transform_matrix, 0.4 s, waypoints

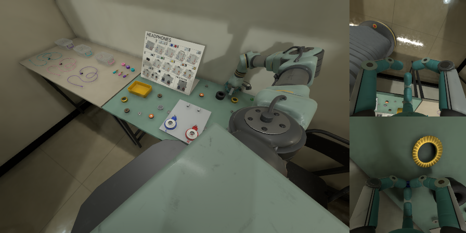R 272 -730 0, -1 1 -100, 63 78 0, 9, tips 0 -12 132, 11 7 132, -11 6 132. L 314 369 199, 0 0 -100, 42 91 0, 22, tips 0 19 133, 17 -10 132, -17 -9 133. Base. Head -41 55. Camera 77 -48 583, 43 -37 -82, -66 -75 0
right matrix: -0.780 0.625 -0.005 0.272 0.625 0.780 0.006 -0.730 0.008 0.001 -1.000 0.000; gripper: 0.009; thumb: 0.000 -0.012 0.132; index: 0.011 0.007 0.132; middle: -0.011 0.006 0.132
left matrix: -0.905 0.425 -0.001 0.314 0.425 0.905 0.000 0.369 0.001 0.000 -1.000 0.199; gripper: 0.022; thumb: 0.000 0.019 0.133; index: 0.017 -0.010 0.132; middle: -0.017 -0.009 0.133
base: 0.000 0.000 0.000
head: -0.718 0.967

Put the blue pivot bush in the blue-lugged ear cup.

right matrix: -0.780 0.625 -0.005 0.272 0.625 0.780 0.006 -0.730 0.008 0.001 -1.000 0.028; gripper: 0.000; thumb: 0.000 -0.008 0.130; index: 0.006 0.003 0.129; middle: -0.005 0.004 0.129
left matrix: -0.905 0.425 -0.001 0.314 0.425 0.905 0.000 0.368 0.001 -0.001 -1.000 0.200; thumb: 0.000 0.018 0.133; middle: -0.016 -0.009 0.133
head: -0.716 0.967
